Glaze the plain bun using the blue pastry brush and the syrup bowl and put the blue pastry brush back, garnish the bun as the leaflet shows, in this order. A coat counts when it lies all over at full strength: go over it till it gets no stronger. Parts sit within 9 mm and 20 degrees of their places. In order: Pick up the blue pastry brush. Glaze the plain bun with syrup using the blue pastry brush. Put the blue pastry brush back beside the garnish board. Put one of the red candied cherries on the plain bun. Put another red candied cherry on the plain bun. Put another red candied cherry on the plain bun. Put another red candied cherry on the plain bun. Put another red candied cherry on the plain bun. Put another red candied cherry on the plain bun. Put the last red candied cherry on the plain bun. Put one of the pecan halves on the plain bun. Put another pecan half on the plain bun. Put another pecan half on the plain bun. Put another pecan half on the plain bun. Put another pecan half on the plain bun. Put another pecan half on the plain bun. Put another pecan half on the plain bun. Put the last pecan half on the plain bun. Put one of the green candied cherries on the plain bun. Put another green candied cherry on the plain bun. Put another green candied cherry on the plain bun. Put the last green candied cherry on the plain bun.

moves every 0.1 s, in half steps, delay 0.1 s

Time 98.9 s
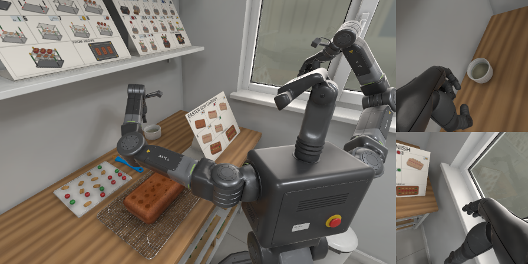C531 R622565467500600500481500598096t515488623i521606624m504606625r487607622l472604602e677574426 L425622477500600500532500405019t517477606i517430607m507457574r490459566l478461560e444600381

hold
hold
B496504502
B490511505
B483520508
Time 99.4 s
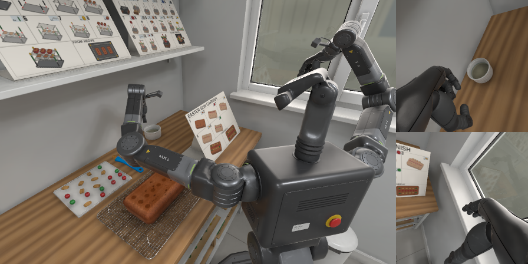C531 R622565467500600500480500598096t515488623i521606624m504606625r487607622l472604602e677574426 L425622477500600500533500405019t517477606i517430607m507457574r490459566l478461560e444600380

B476527511
B470533514
B465539517
B461543518
B458546520
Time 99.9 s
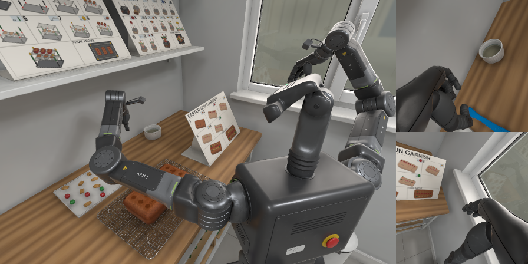C531 R604565451500600500476500597096t515488623i521606624m504606625r487607622l472604602e661574413 L406622452500600500537500407019t517477606i517430607m507457574r490459566l478461560e430600357

B456548521
B455549521
B456548520
B458546520
B461543519
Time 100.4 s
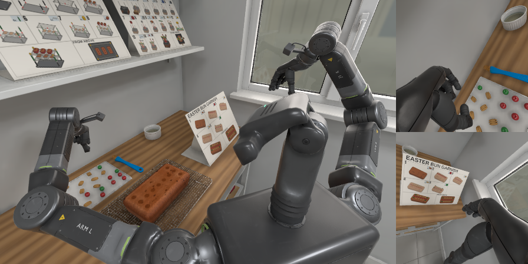C531 R575565424500600500468500595096t515488623i521606624m504606625r487607622l472604602e635574391 L378622409500600500544500410019t517477606i517430607m507457574r490459566l478461560e409600317

B466538517
B470533514
B476526511
B483519508
B490511505
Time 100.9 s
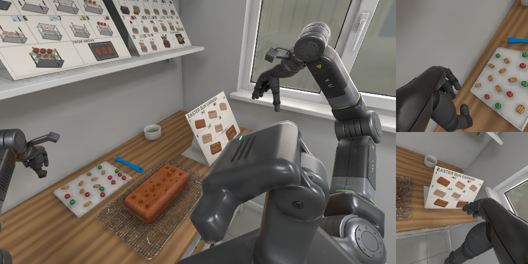C531 R554565400500600500463500593096t515488623i521606624m504606625r487607622l472604602e616574371 L358622373500600501550500413019t517477606i517430607m507457574r490459566l478461560e395600283

hold
hold
hold
hold
hold
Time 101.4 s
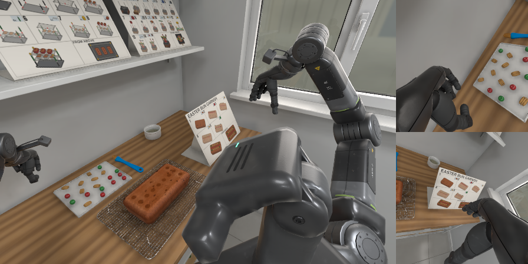C531 R553565400500600500462500593096t515488623i521606624m504606625r487607622l472604602e615574370 L358622372500600500550500413019t517477606i517430607m507457574r490459566l478461560e394600281

hold
hold
hold
hold
hold
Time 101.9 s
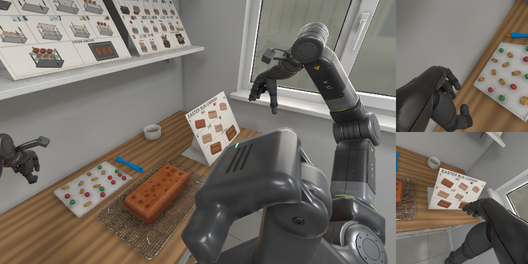C531 R552565399500600500462500593096t515488623i521606624m504606625r487607622l472604602e614574370 L357622371500600500550500413019t517477606i517430607m507457574r490459566l478461560e394600281

hold
R502506499e499508503 L502506499e500524509
R501524502e500524504 L502524499e501562522
R500540504e503536505 L501542502e499586527
R501544502e503540505 L501546502e500592529
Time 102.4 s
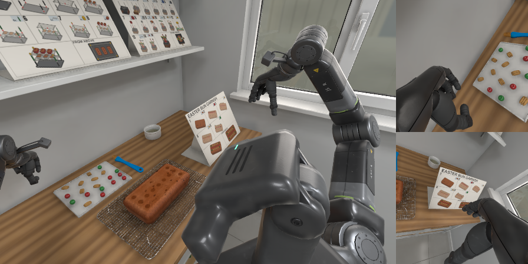C531 R552567399500600500462500593096t515488623i521606624m504606625r487607622l472604602e615576371 L357624371500600500550500413019t517477606i517430607m507457574r490459566l478461560e394606283

R503536497e501538506 L502536499e501586530
R505518491e499524503 L502514495e503564530
R507502490e499506498 L504496494e504534522
Le503510512
R503496497
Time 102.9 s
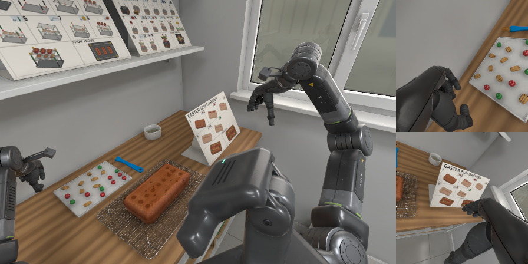C531 R552575399500600500462500593096t515488623i521606624m504606625r487607622l472604602e615584372 L357632371500600500550500413019t517477606i517430607m507457574r490459566l478461560e395625289

hold
hold
hold
Lt500502503i499497505
Lt501510512i498487514
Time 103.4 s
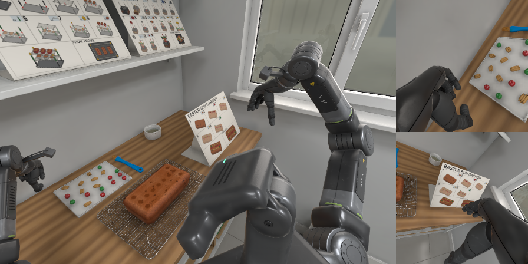C531 R552575399500600500462500593096t515488623i521606624m504606625r487607622l472604602e615583371 L357632371500600500550500413019t517477606i517430607m507457574r490459566l478461560e395625290

Lt501522517i498474516
Lt500530513i500472510
Lt501524505i501483503
Lt498514500i501491499
hold
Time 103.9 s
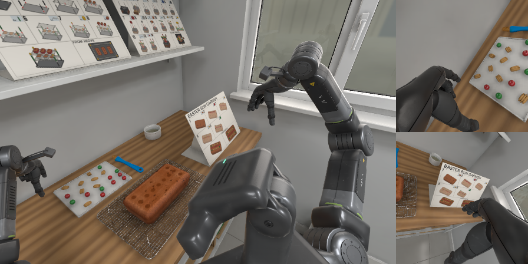C531 R552575399500600500462500593096t515488623i521606624m504606625r487607622l472604602e615583371 L357632371500600500550500413065t517507624i515398624m507457574r490459566l478461560e395625290

hold
hold
hold
hold
hold
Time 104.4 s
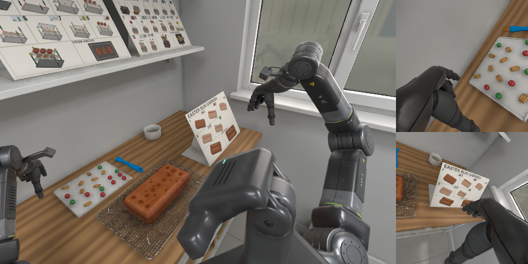C531 R552575399500600500462500593096t515488623i521606624m504606625r487607622l472604602e615583371 L357632371500600500550500413071t515512623i515394624m507457574r490459566l478461560e395625290

L504496500t500497501i500502501
L510494508500496500500t500490501i500512502
L522494523500490500500t500485501i500517502
L541500550500480500500t500487500i500514500
L559508574500470500500t500489500i500510500
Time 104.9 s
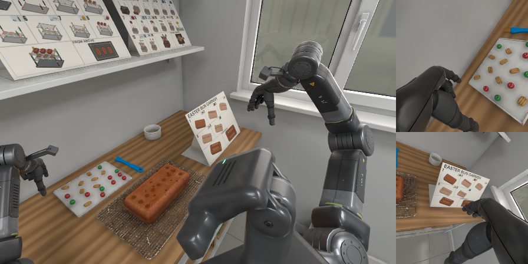C531 R552575399500600500462500593096t515488623i521606624m504606625r487607622l472604602e615583371 L359631373500600500553500415056t516502625i515406626m507457574r490459566l478461560e396625292

L568516585500466500500t500488500i500511500
L570522584501466502500t500496500i500502500
L569532583501466502500t500493500i500505500l500500499
L566540580500466500500t499500500l501500500
L562550577500468500500t500497500i500505500
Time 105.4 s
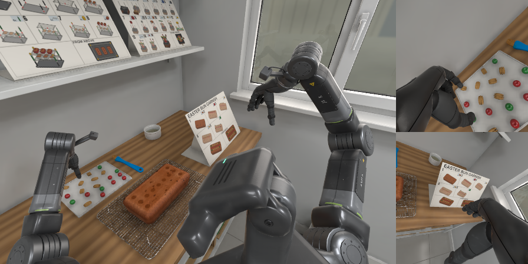C531 R552575399500600500462500593096t515488623i521606624m504606625r487607622l472604602e615583371 L375637395500600500575500434037t516489625i515417626m507457574r490459566l478461560e405626310

L559560574500470500500t500497500i500504500
L553568566501474502500t500496500
L547568558501476502500t500499500
L529556535500484500500t500493499i500508499m500500499r500500499l500500499
L516542515t500499500i499500500m500500501r500500501l499500500
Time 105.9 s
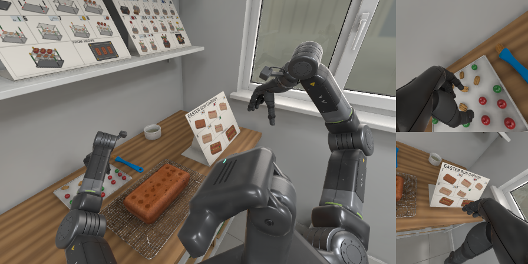C531 R553575400500600500462500593096t515488623i521606624m504606625r487607622l472604602e615583371 L390653414500600500590500456029t515484625i515424626m507457574r490459566l479461560e420628327

L503522501t500499500
Li500496500r500500501l500500501
hold
Ll501500500
hold
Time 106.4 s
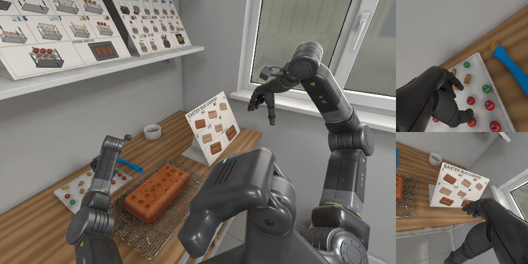C531 R553575399500600500462500593096t515488623i521606624m504606625r487607622l472604602e615583371 L392659416500600500591500459027t515482624i515424625m507457575r490459566l478461560e423630329

hold
hold
L498498496
hold
L498498496
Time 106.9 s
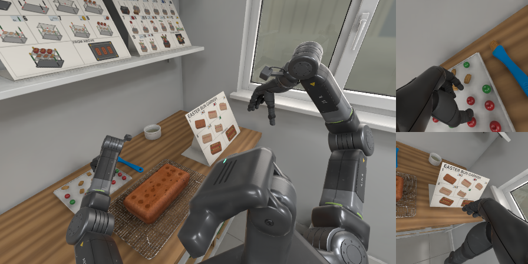C531 R553575399500600500462500593096t515488623i521606624m504606625r487607622l472604602e615583371 L392659416500600500591500459027t515482624i515424625m507457575r490459566l479461560e423630329

hold
hold
hold
L499516498t500494500i500505500
L499534498501498502500t500489500i500511500
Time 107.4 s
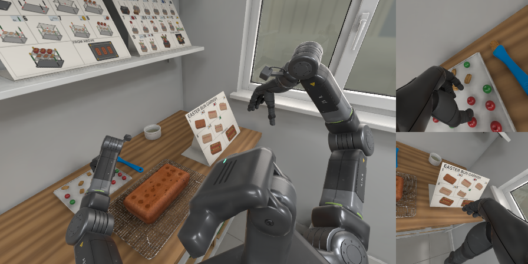C531 R553575399500600500462500593096t515488623i521606624m504606625r487607622l472604602e615583371 L392659416500600500591500459027t515482624i515424625m507457575r490459566l479461560e423630329

L499536498t500488500i500511500
L501522497t500495500i500506500
L501510497t500496499i500505499m500500499r500500499l500500499
Lt500499500i500502500m499500500r500501500l500499500
Lt500501500i500501500l500499500
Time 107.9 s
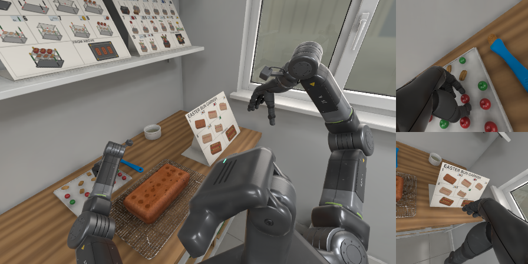C531 R553575399500600500462500593096t515488623i521606624m504606625r487607622l472604602e615583371 L391666416499600500591501459011t515471624i515435625m507457574r490459566l479461559e423634328

Lt500496499i500504499m500500499r500500499
Lt500491498i501509498m500500497r500500497l500500497
Lt501489497i502510497
Lm500500497r500500497
L499496498t501490497i501509497m500500497r500500497l501499498
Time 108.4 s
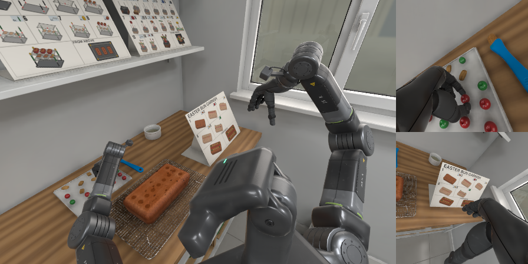C531 R553575399500600500462500593096t515488623i521606624m504606625r487607622l472604602e615583371 L392666416499600500591501459007t515469624i516439625m506457572r490460564l479460557e423634328

L499486498m500500497r500500497l501499498
L501470497m500500497r500500497l501499498e496480502
L509446496m500500497r500500497l500500498
L523428494502502499500
L555426495m500500497r500499498l500500498
